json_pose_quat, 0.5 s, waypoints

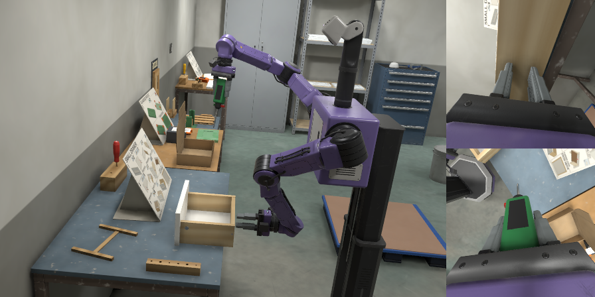R 501 -357 474, 4 7 -100, 93 -37 1, 46. L 380 5 45, 100 -1 0, 0 0 -100, 30. Base. Camera 436 1530 878, 2 -94 -33, -100 -4 7
{"right": {"position": [0.501, -0.357, 0.474], "rotation": [0.018, -0.828, -0.559, -0.036], "gripper": 0.046}, "left": {"position": [0.380, 0.005, 0.045], "rotation": [0.499, -0.498, 0.502, -0.501], "gripper": 0.030}, "base": [0.000, 0.000, 0.000]}

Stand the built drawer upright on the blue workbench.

{"right": {"position": [0.500, -0.356, 0.476], "gripper": 0.036}, "left": {"position": [0.395, 0.005, 0.044], "rotation": [0.499, -0.499, 0.501, -0.501]}}
